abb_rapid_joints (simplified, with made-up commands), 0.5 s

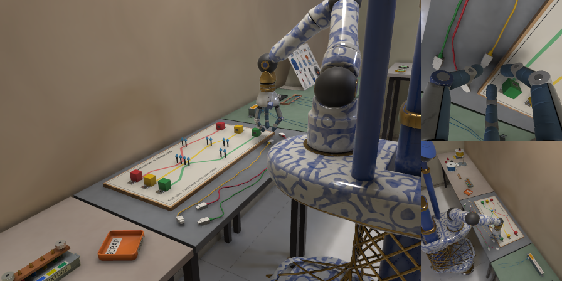R joints 83 48 59 119 -59 49 10, 380 -234 69, 0 0 -100, 100 4 0, 31, tips 0 -23 147, 20 12 146, -20 12 146. Torso joints 448. Base. Camera -210 951 547, 55 -75 -37, -82 -57 -6
MoveAbsJ [83.0,48.5,59.5,119.1,-58.6,49.4,9.9], v10, fine, tool0;
g_MoveTo 30.7;
Set_thumb [0.0,-23.3,146.7];
Set_index [20.3,11.5,146.2];
Set_middle [-20.3,11.5,146.3];
Set_torso [448.5];
Set_base [0.0,0.0,0.0];

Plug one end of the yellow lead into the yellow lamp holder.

MoveAbsJ [80.1,50.3,54.3,120.7,-62.9,45.0,14.7], v80, fine, tool0;
g_MoveTo 31.1;
Set_thumb [0.0,-23.6,145.9];
Set_index [20.6,11.6,146.3];
Set_middle [-20.6,11.6,146.3];
